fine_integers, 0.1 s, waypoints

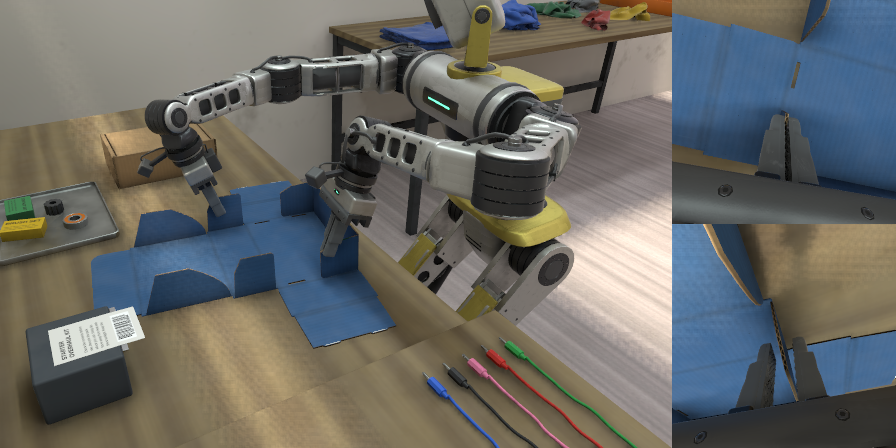R 533 -120 54, -34 1 -94, -3 -100 0, 18. L 394 120 64, 34 -1 -94, -1 -100 0, 2. Base. Camera 731 882 607, -36 -78 -51, -91 41 1
53266,-11992,5382,-30892,498,5422,1814,39418,12041,6413,30906,-113,5370,201,0,0,0

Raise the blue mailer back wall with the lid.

53043,-12003,4482,-30875,492,5417,1814,39184,12055,5749,30970,-92,5188,36,2,0,1
